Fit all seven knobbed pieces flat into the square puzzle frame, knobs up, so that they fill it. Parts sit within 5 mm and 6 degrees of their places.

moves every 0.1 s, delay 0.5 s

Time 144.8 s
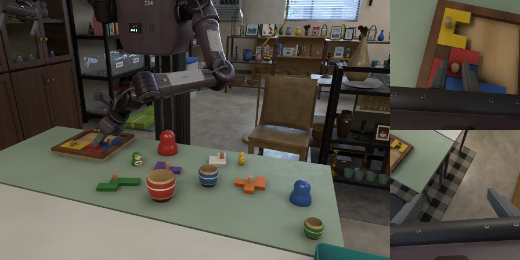C521 R316518570496573432404478481110e377479667 L416605481438577515523500597024e524551508

L548489482500491501500e538492510
L551495480500490501500
L551499480500490500500
L550499480500490500500
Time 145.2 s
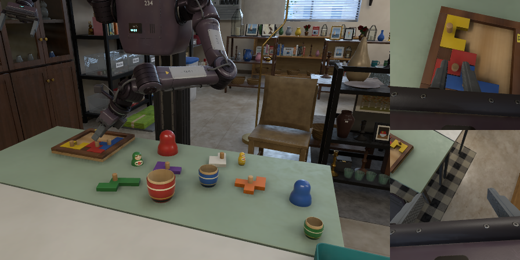C521 R316518570496573432404478481110e377479667 L419597480438577513521500598024e526549507

L550499480500490500500
L551499480500490500500
L551500480500490500500e528481515
L551500480500490500500
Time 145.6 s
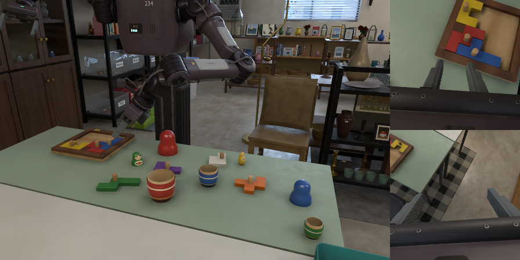C521 R316517570496573432404477481110e377480667 L440593471436577504507500600042e542545511

L551500480500490500500
L551500479500490500500
L551501479500490501500
L550501480500490501500e516478512
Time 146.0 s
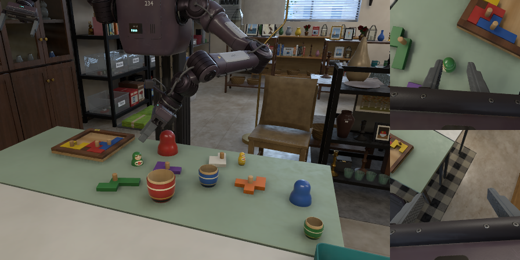C521 R316518570496573432404478481110e377480667 L462592462437577494491500600042e558537517

L551502480500490500500e513480511
L551502480500490500500e510481507
L551503480500489500500e508484505
L551504480500489499500e506487505
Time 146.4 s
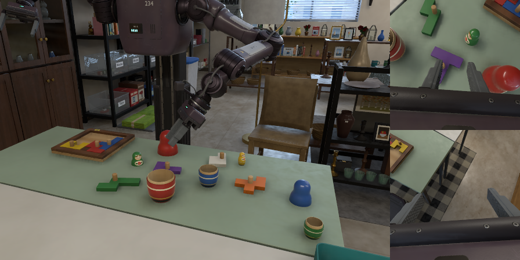C521 R316518570496573432404478481110e377480667 L485591453438577484476500597042e568527523

L551504480500490500500e504490503
L550503480499490500500e502495501
L549504480499490500500
L547506482500491500500
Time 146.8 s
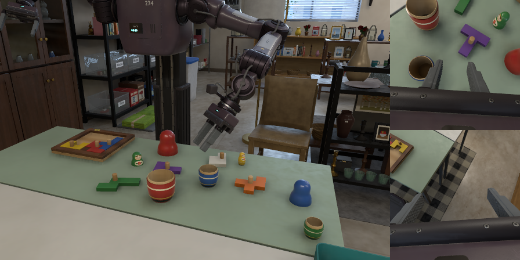C521 R316518570496573432404478481110e377479667 L507592444441577475461500592042e574518527

L537510486500493499500
L524513491500495499500
L511510496500497500500
L503504499
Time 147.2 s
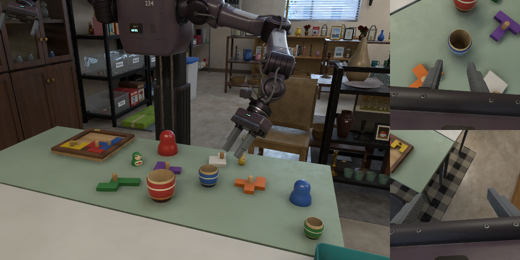C521 R316517570496573432404477481110e377480667 L530593434446577466447500585042e576515529

hold
L500500500
hold
hold
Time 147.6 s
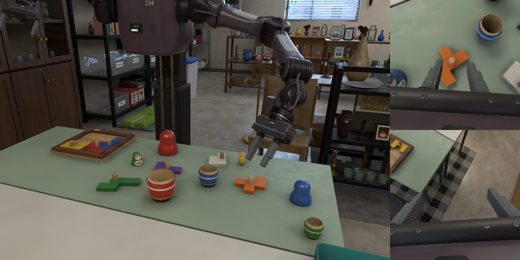C521 R316518570496573432404477481110e377479667 L544597429449577461439500579042e574516527

hold
hold
hold
L499500501
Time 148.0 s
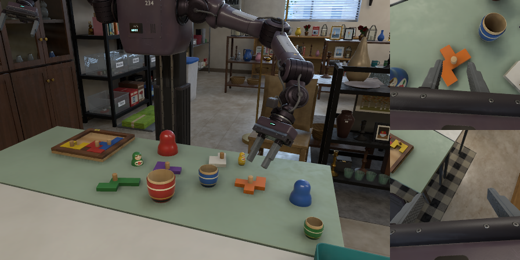C521 R316518570496573432404477481110e377479667 L544598429449577461439500579042e574517526

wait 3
L497508496
L492516492
L490519492
L492518493
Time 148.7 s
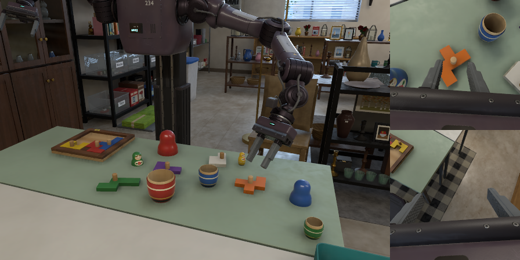C521 R316518570496573432404477481110e377479667 L544598429449577461439500579042e574517526

L494515496
L497511498
L499506499
L500502500
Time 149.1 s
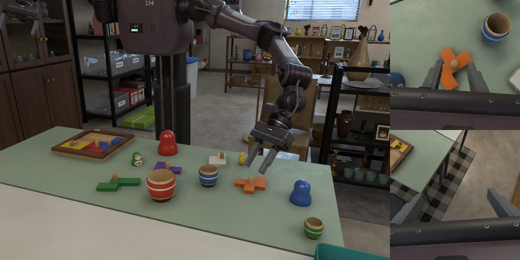C521 R316518570496573432404477481110e377479667 L542602426449577461439500579042e572520524

L500501501
L500501501500500499460
L500500500500500499460
L500500500500500500460
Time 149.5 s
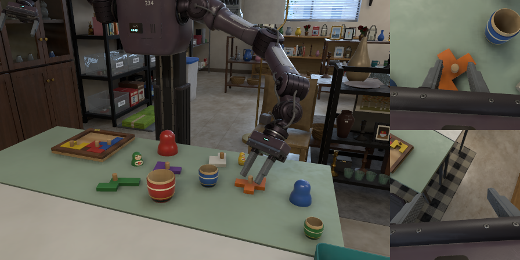C521 R316518570496573432404477481110e377479667 L539608424449577461439500579042e568525521

hold
hold
L500501501500500500472
hold
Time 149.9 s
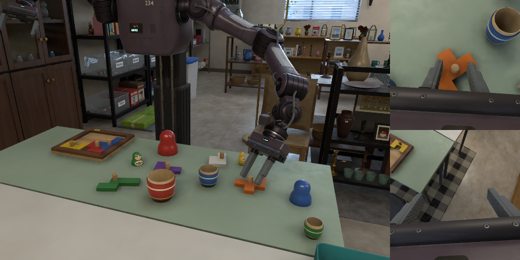C521 R316518570496573432404477481110e377479667 L539608424450577461439500579042e568525521

hold
L500500501
L500496501
L500490501
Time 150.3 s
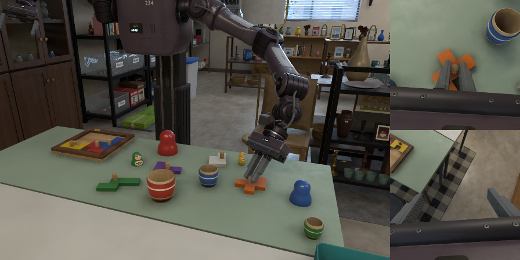C521 R316518570496573432404477481110e377479667 L539608424450577461439500579013e567525521

L500484501
L500480501
L500482501
L500485500
L500492500
hold
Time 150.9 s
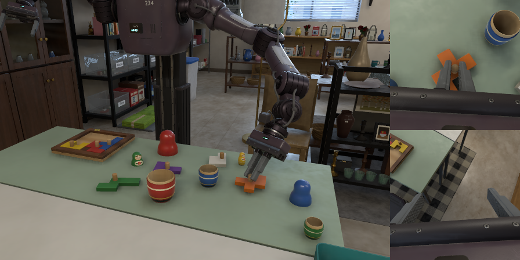C521 R316518570496573432404477481110e377479667 L539606424450577461439500579012e568524521

hold
hold
hold
L500484501e505491503
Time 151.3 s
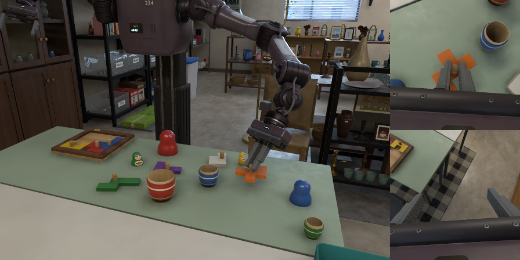C521 R316518570496573432404477481110e377479667 L539597424450577461439500579012e571519523

L498469502e509482508
L489465508e511480511
L478469513e510485514
L467478519e507499516
L460488523500501501500e504510517
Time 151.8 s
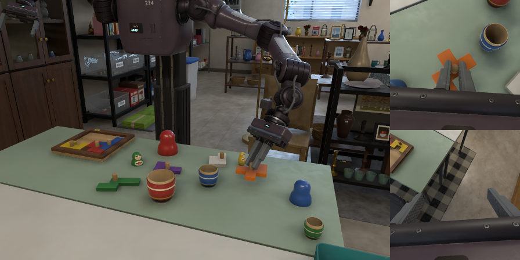C521 R316518570496573432404477481110e377479667 L539597424450577461439500579012e571519523

L457494525
L456496525
L456498525500501500500
L456499525
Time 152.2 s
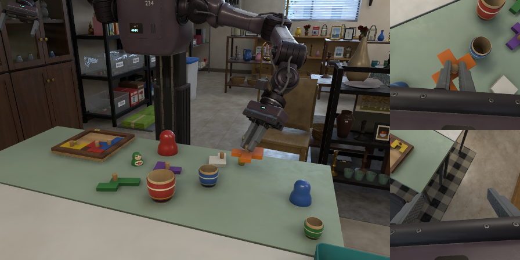C521 R316517570496573432404477481110e377479667 L533582428450577461439500579012e576513529

L456499525
L456499526
L456499526500501501500
L456499525
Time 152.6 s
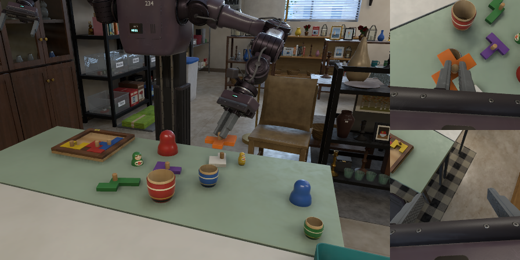C521 R316518570496573432404477481110e377480667 L514579439449577461439500579012e577519535

L457500525499501500500e493508489
L457500525499501500500e488516488
L456500526e484523488
L456500526500501500500e479529487
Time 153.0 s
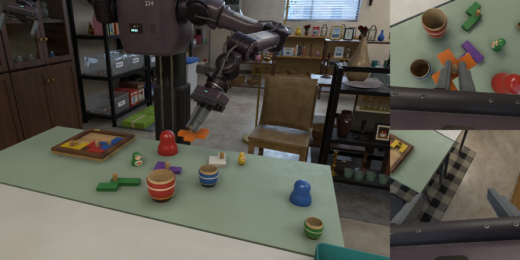C521 R316518570496573432404477481110e377480667 L496579449449577462440500580012e576521535

L457501525e474532487
L457502525501501500500
L457502526
L457502525500501501500
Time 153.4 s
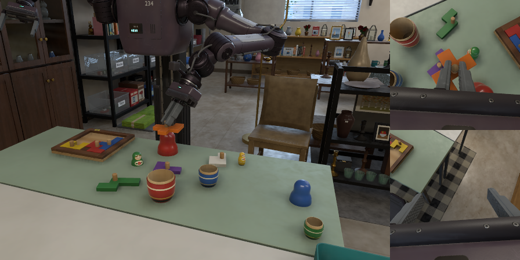C521 R316518570496573432404477481110e377480667 L476578460449577462441501580012e573525530

L457502525
L457503526500501500500e458527493
L457503526500501500500e456525495
L457504525e457521496
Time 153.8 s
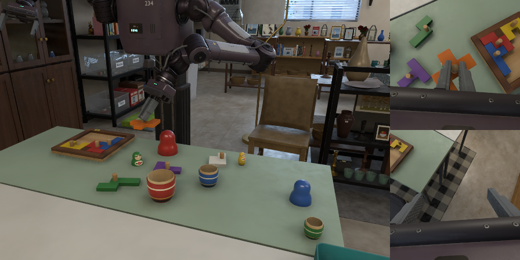C521 R316518570496573432404477481110e377480667 L457579471449577463441500581012e561539525

L458505525e459517496
L458506525500501501500e463512496
L461515523e475502490
L467526520
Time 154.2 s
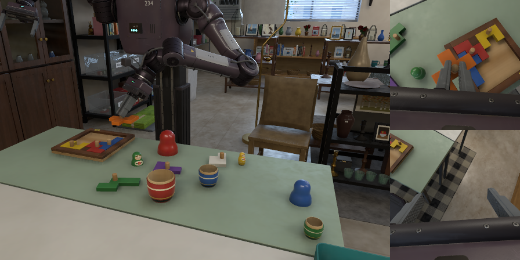C521 R316518570496573432404478481110e377479667 L437579482448577463443500582012e545551521

L481533513500501501500
L494536505
L500531501
L502523500
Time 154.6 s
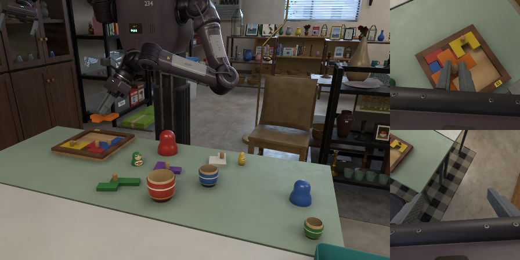C521 R316518570496573432404478481110e377480667 L417581493448577464443500582012e528558520

L502513500
L502506500
hold
hold
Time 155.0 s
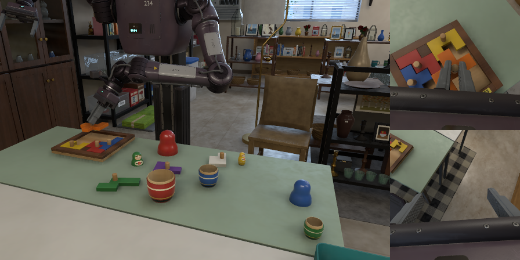C521 R316518570496573432404478481110e377480667 L407596499447577464444500583012e525553511

hold
hold
hold
L502501502
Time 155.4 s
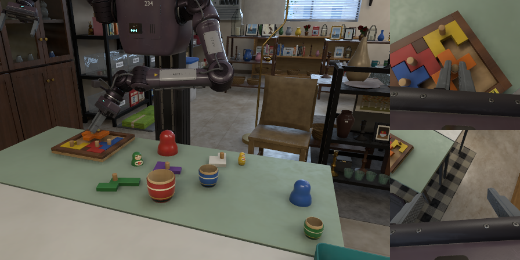C521 R316518570496573432404478481110e377480667 L407600499447577464444500583012e526552510

hold
L501501501
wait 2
L501502500
L501504500
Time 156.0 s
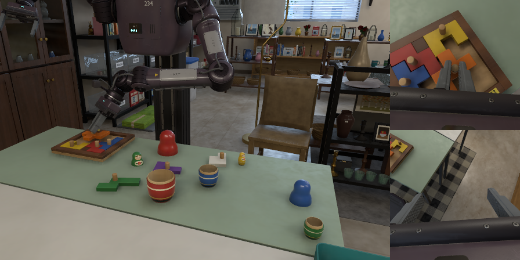C521 R316518570496573432404478481110e377480667 L407600499447577464444500583012e526552510

L501505500
L501506500
L502507500
L502507499
L502507499
L502506499
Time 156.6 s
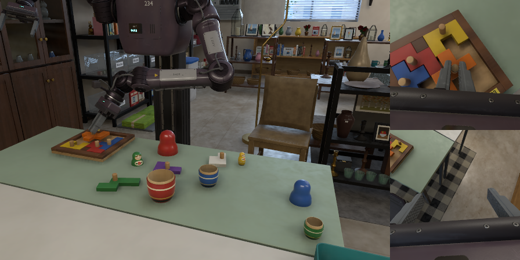C521 R316518570496573432404478481110e377480667 L407601499447577464444500583012e526552510

hold
hold
hold
hold
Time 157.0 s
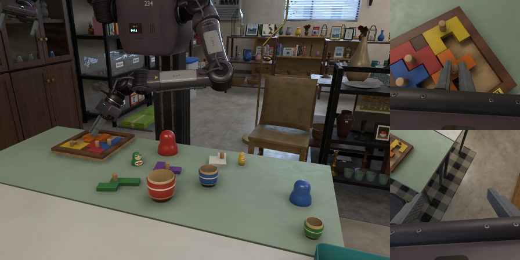C521 R316518570496573432404478481110e377480667 L407603498447577464444500583012e526552509

L501502501500500500514
L501502501500500500512
hold
hold
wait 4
